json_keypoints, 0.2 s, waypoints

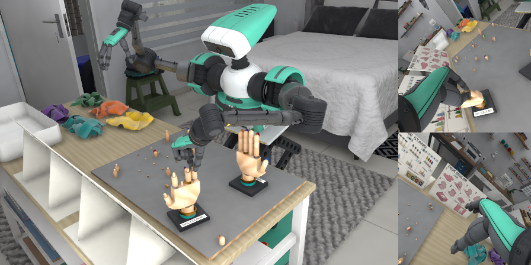R 461 -302 1193, 0 -1 -100, 100 0 0, 96, tips 15 -12 123, 21 106 124, 4 106 125, -13 107 122, -28 104 102. L 573 227 991, -1 -5 -100, 8 100 -6, 0, tips 16 -37 124, 16 -55 126, 7 -45 63, -10 -43 56, -22 -42 51. Base. Camera 1127 875 1512, -60 -67 -44, -72 69 -6
{"right": {"points": [461.3, -300.8, 1312.5, 403.4, -301.6, 1192.5, 519.4, -301.7, 1192.5], "thumb": [14.9, -12.0, 123.1], "index": [21.1, 105.6, 124.2], "middle": [3.9, 106.3, 125.3], "ring": [-12.5, 106.7, 121.6], "little": [-28.2, 104.4, 102.2]}, "left": {"points": [575.1, 234.0, 1110.4, 574.3, 237.4, 990.0, 572.7, 217.5, 991.1], "thumb": [16.0, -36.9, 124.4], "index": [16.3, -54.8, 125.7], "middle": [6.7, -44.6, 63.3], "ring": [-10.5, -42.9, 56.1], "little": [-22.0, -42.2, 50.9]}, "base": [0.0, 0.0, 0.000]}

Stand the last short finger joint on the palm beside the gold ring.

{"right": {"points": [461.3, -300.9, 1312.4, 403.4, -301.7, 1192.3, 519.4, -301.8, 1192.4]}, "left": {"points": [561.8, 233.6, 1106.6, 569.5, 237.2, 986.4, 567.8, 217.3, 987.4], "thumb": [18.0, -55.5, 117.4], "index": [19.5, -36.7, 117.7], "middle": [6.6, -44.6, 63.2], "ring": [-10.3, -42.8, 56.0], "little": [-21.5, -41.8, 51.1]}}
